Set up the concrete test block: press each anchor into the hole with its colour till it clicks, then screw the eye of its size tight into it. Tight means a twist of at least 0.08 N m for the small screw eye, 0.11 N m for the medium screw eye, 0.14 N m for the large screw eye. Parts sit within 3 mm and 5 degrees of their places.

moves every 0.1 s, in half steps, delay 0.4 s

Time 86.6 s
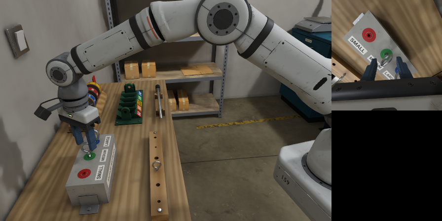C530 R436606386500600500409500542044e524518374

R501498499500386500486
R501498499500384500500
R500500500500392500500
R500500500500432500500
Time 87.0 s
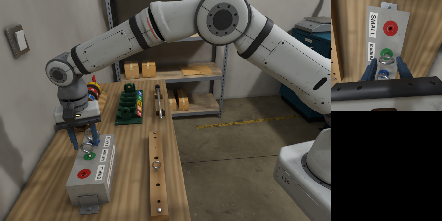C530 R436606386500600500408500461044e524518374

R500500500500474500500
hold
R501500501500500500470
hold
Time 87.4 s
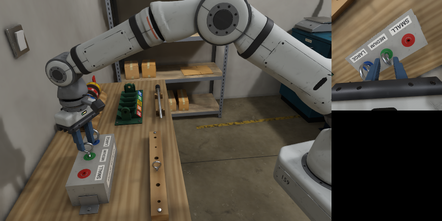C530 R436606385500600500463500407030e524518374

hold
hold
hold
hold
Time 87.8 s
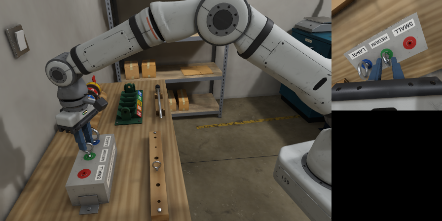C530 R436606386500600500467500406017e524518374

R500498500500508500500
R500498500500548500500
R500498500500590500500
R500498500500610500500
